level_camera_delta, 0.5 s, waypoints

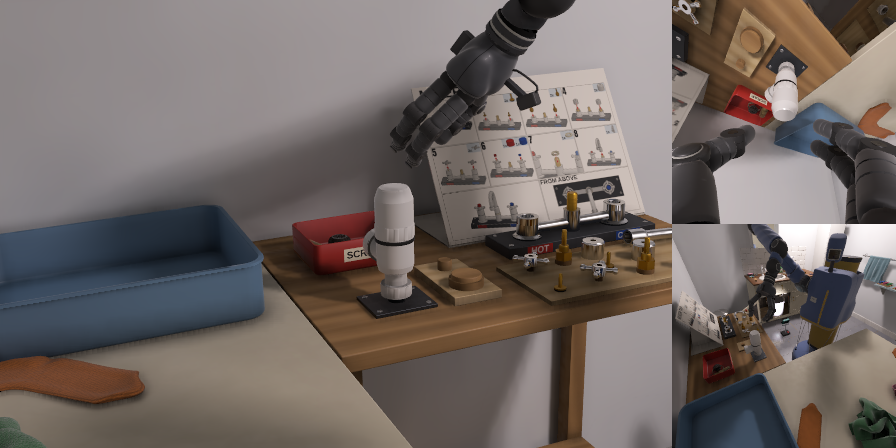R 115 255 1151, -51 77 37, -58 0 -81, 74, tips 0 -49 176, 15 47 178, -15 47 178. Base. Camera 513, -1 31 95, 100 5 0

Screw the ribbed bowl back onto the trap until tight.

R511490491520481500501t500500500i500501500m500500500 B500500500
